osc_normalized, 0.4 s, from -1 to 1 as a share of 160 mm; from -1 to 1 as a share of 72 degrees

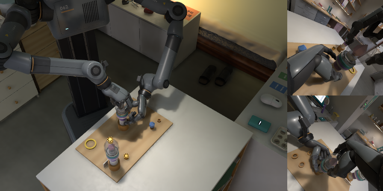R 521 12 175, 1 0 -100, 77 64 1, 49, tips 17 12 124, 26 79 125, 6 77 125, -14 43 56. L 521 20 76, -6 -94 -34, -98 -1 19, 29, tips 17 -15 124, 26 -78 125, 6 -44 75, -13 -40 67. Camera 1371 -289 1279, -59 28 -76, 45 89 -1

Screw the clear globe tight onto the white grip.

[0.000, 0.000, 0.000, 0.000, 0.000, 0.000, -0.12, -0.012, -0.177, 0.025, 0.006, 0.106, 0.013, 0.000, 0.086, 0.018, 0.000, 0.000, 0.000, 0.000, 0.000, 0.000, 0.000, 0.000, 0.000, 0.39, 0.000, 0.000, 0.000, 0.000, 0.000, 0.000, 0.000, 0.000, 0.000, 0.000, 0.000, 0.000]
